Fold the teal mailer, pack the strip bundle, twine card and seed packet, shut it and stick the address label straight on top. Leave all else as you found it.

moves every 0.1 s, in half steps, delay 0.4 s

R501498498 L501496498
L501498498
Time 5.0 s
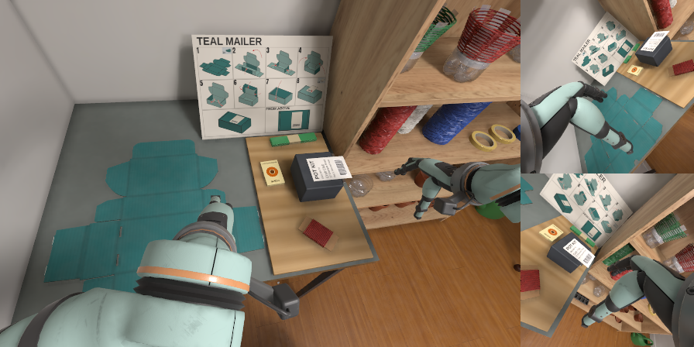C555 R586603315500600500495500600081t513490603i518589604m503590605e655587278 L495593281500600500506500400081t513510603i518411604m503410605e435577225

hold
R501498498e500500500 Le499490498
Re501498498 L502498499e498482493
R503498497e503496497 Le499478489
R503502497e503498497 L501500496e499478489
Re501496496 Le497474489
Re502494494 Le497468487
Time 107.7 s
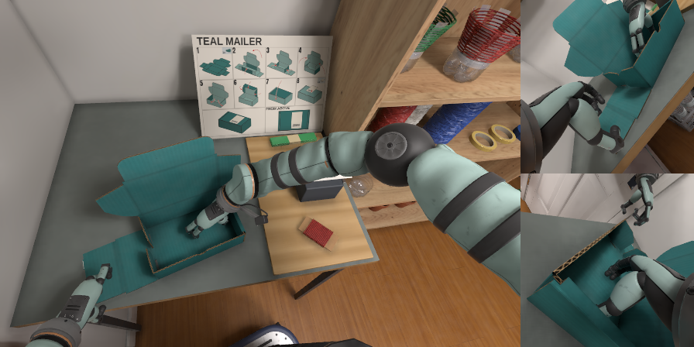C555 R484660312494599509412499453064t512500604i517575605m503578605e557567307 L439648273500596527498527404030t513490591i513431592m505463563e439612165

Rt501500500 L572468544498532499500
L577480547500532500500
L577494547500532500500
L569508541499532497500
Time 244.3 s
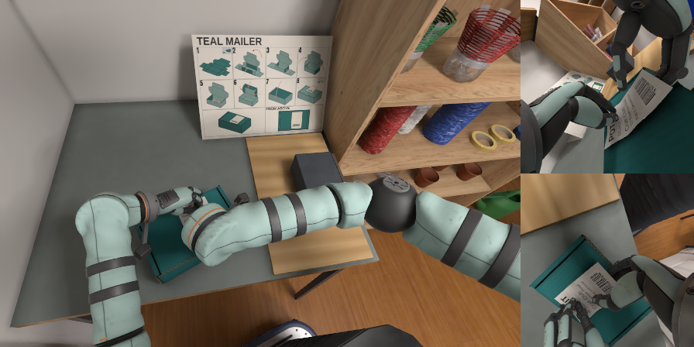C555 R484639304456559568532581451027t513519605i517562602m504555604e563588298 L476642318529593524428538442000t515466604i518454605m503453605e471619230

Rm500508501 Lt497512503
R504498497i500499500m500508501
R507496490
R513496482m500507501 Lt496513502
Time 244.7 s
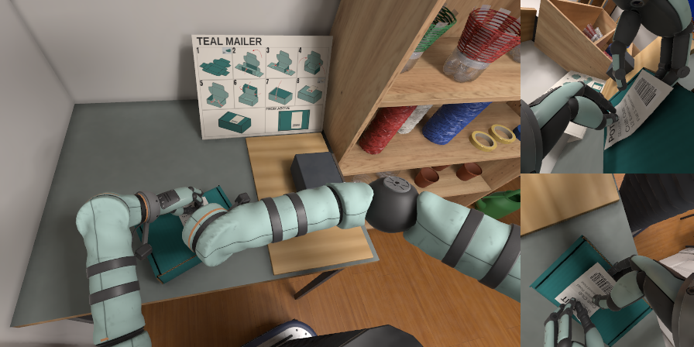C555 R484639304456559568532581451027t513520604i518561605m503556605e563588298 L476642318529593524428538442000t514466604i518454605m503453605e471619230

R520496472500500500500m500507500 Lt496513502
R527492469
R537480465 Lt496513502
R552464463m500497500 Lt496514502
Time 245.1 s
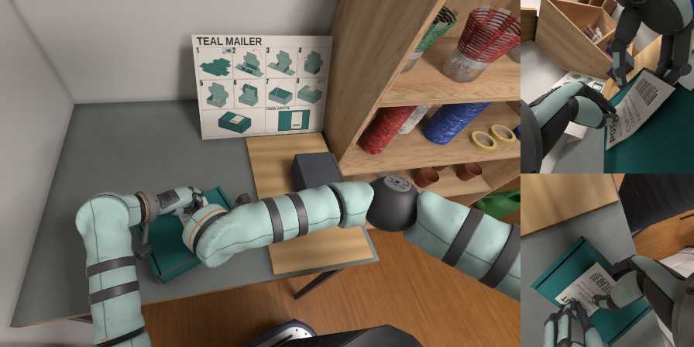C555 R484638303456559568532581451027t513520604i518560605m503559605e563588299 L476642318529593524428538442000t514466604i518454605m503453605e471619230

R564456483m500495500
R572456507m500495500
R574460525m500497500 L502500501
R571464537 L504492496
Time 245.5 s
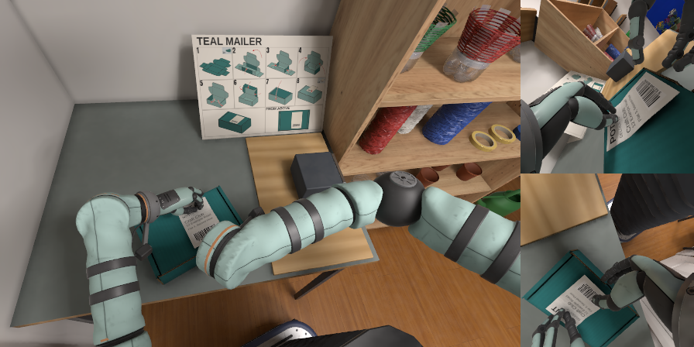C555 R491635295455558568532581451031t513520604i518560605m503566605e566588301 L476642318529592524428538442001t513467604i518454605m503453605e471619230

R569466545 L516488477e508518479
R570470548 L525492459
R570472548 L521506466t500503501
R566472543e573492520 L513516482500500500500t501500500
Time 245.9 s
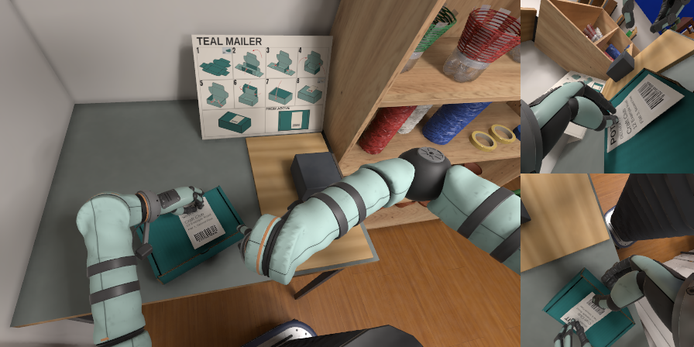C555 R507626297455558568532581451028t513520604i518560605m503560605e577582311 L476641318529593524428538442004t512470605i518454605m503453605e471619230

R541482529e544498510 L508510493t505499501
Re513498504 L508500493t508498501
L520494472t510498501
L533494452t508498500
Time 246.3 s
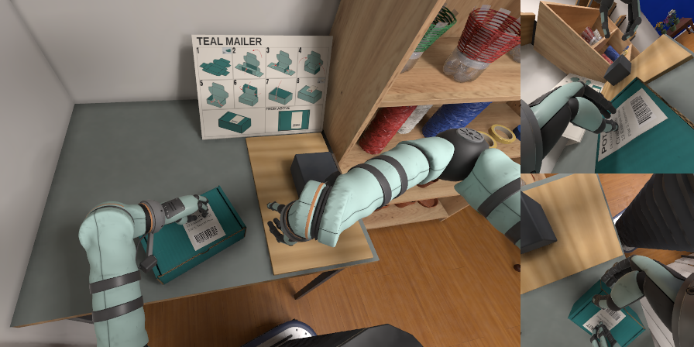C555 R521620308455558568532581451028t513520604i518560605m503560605e593577319 L480640312529593524428538441010t505476605i518454605m503453605e472624224

L527504458t502496499
L515516478t499496498
L506514492t498497499
L503508499t499499500
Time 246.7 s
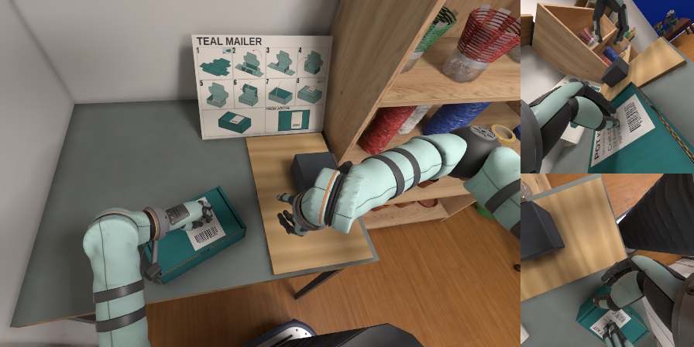C555 R525619311456559568532581451028t513520604i518560605m503560605e599577320 L483640308529593524428537441007t513473606i518454605m503453605e473626221

Lt500502501
hold
Lt500504501
Lt499505501
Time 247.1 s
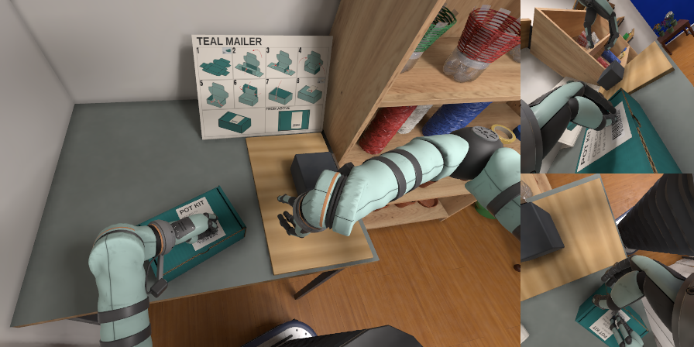C555 R525619310456559568532581451028t513520604i518560605m503560605e599577320 L486642303529593524428538441000t512465603i518454605m503453605e475629215

R504494500t500496500i500503500m500503500 L503500499t499510502i500496500m500497500
R514474507t500492500i500507500m500508500 L502480501t500517502i500491500m500491500
R522456513m500507500 L496454498t500525501i500486500m500486500e488488507
R518466509 L483434485t500521499i500483500m500483500e472482502
L467424472t500511499i500487500e454474493
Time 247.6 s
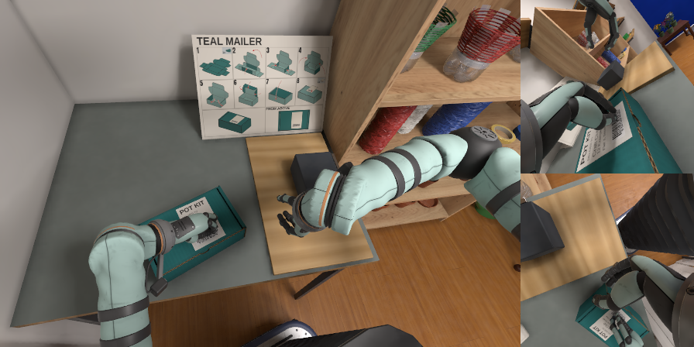C555 R525619310456559568532581451028t513520604i518560605m503560605e599577320 L486642304529593524428538441000t513465603i518454605m503453605e475629215

R501496498 L455424464t500503500e446470487
L451430458
L451442449
L452452439t500499500
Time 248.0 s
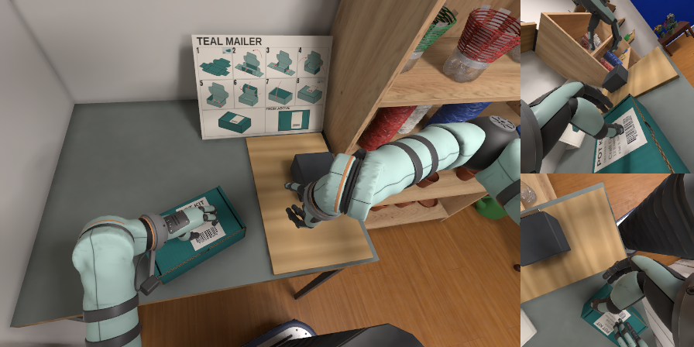C555 R528613312456559568532581451042t513512604i518567605m503567606e603572321 L483632302529593524428537441038t513488604i518438605m503437605e471627215

L451460431
L450466429e468478447
L450468429e471478446
L455470433e472476448
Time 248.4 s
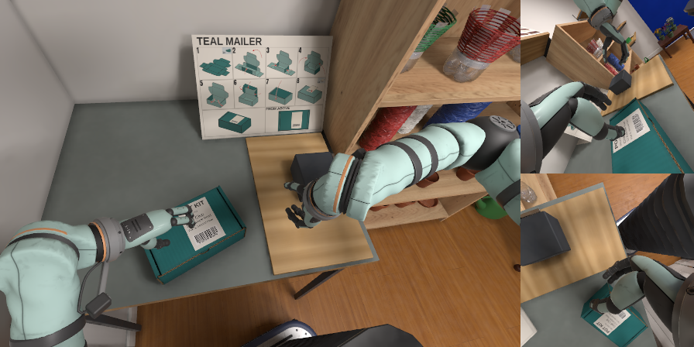C555 R528613312456559568532581451043t513512604i518567605m503567606e602572321 L472618292529593524428537441043t513489605i518433605m503433605e459620210

L474482458
hold
L501498498
hold
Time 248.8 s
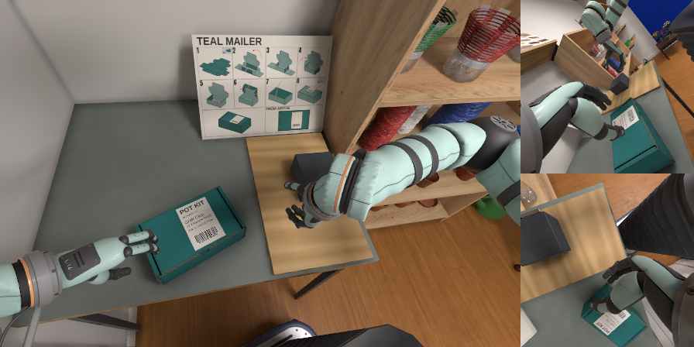C555 R528613312456559568532581451043t513512604i518567605m503567606e603572321 L461611276529593525428538441043t513489605i518433605m503433605e451615197

hold
hold
hold
hold
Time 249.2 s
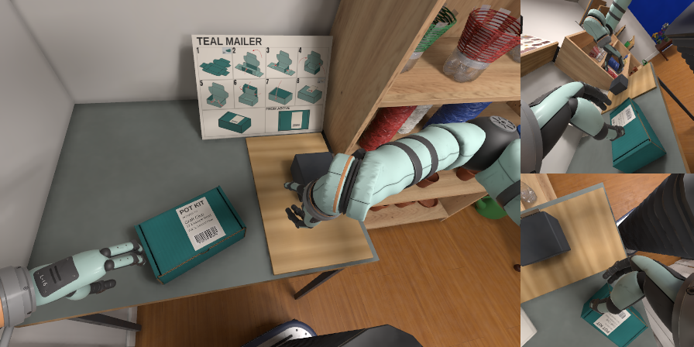C555 R528613312456559568532581451043t513512604i518567605m503567606e603572321 L458609273529593524428538441043t513489605i518433605m503433605e449613192

hold
hold
hold
hold
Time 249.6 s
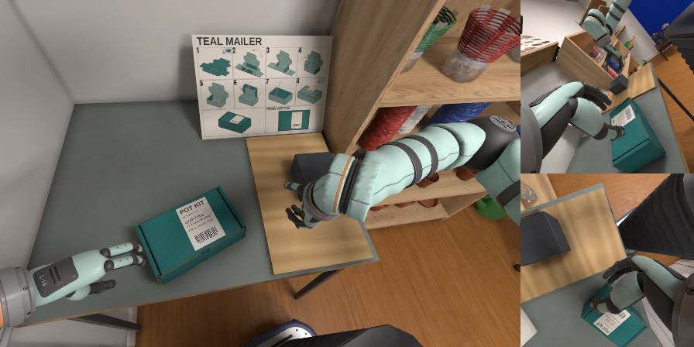C555 R528613312456559568532581451043t513512604i518567605m503567606e602572321 L458609273529593524428538441043t513489605i518433605m503433605e449613192

hold
hold
hold
hold
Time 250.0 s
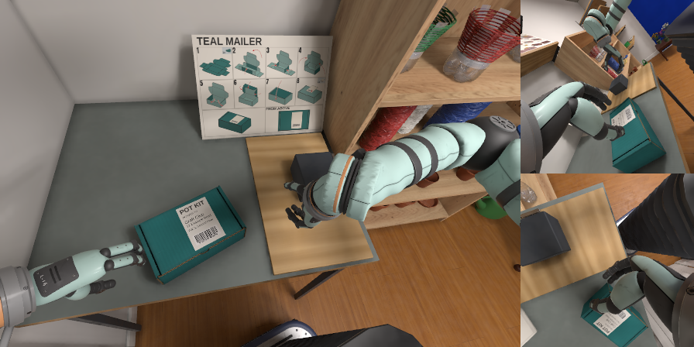C555 R528613312456559568532581451043t513512604i518567605m503567606e602572321 L458609273529593524428538441043t513489605i518433605m503433605e449613192

hold
hold
hold
hold
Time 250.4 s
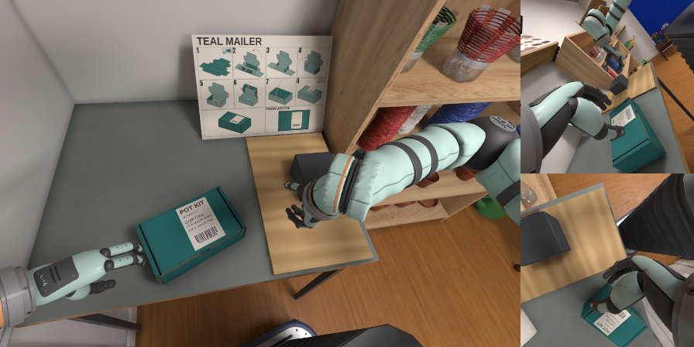C555 R528613312456559568532581451043t513512604i518567605m503567606e602572321 L458609273529593524428538441043t513489605i518433605m503433605e449613192

done
